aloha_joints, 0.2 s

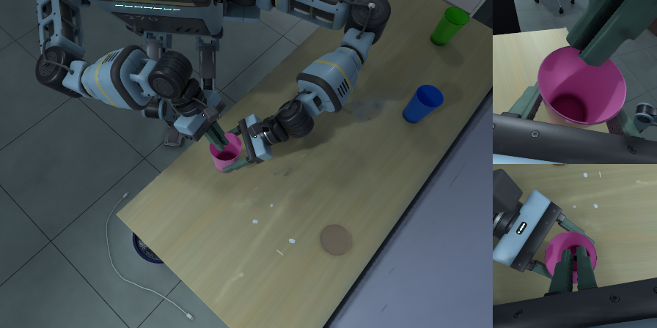R joints 117 -12 -65 74 -116 82 19, 527 222 946, 26 48 -84, 87 -49 0, 8. L joints 139 71 -118 111 -36 35 -66, 522 227 871, 26 -80 -53, -95 -32 1, 72. Torso joints 299. Camera 882 275 1656, -39 1 -92, -6 100 4
[2.434, 1.234, -2.057, 1.932, -0.635, 0.613, -1.158, 0.66, 2.040, -0.211, -1.132, 1.290, -2.026, 1.428, 0.330, 0.07, 0.299]

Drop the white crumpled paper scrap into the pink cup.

[2.435, 1.234, -2.057, 1.932, -0.635, 0.613, -1.157, 0.65, 2.014, -0.224, -1.157, 1.303, -2.044, 1.407, 0.340, 0.07, 0.299]
